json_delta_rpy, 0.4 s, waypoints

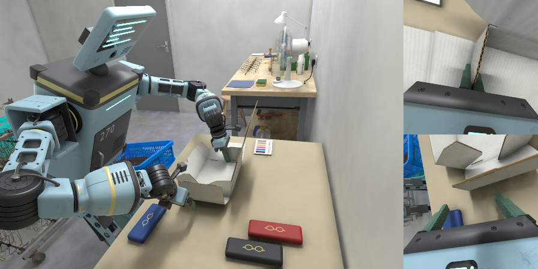R 443 -201 871, -7 55 -83, 99 -8 -13, 106. L 554 140 837, 27 0 -96, 0 -100 0, 3. Base. Camera 756 -800 1452, -28 85 -45, 96 28 -8

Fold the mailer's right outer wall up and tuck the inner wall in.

{"right": {"position": {"x": -7.0, "y": 47.2, "z": 0.4}, "rotation": {"roll": -4.8, "pitch": -4.5, "yaw": -5.5}}, "left": {"position": {"x": -1.9, "y": 2.8, "z": -22.9}, "rotation": {"roll": 0.2, "pitch": 1.2, "yaw": -0.3}, "grip": 0.00}, "base": {"forward": -0.1, "left": 0.0, "turn_left": 0.0}}
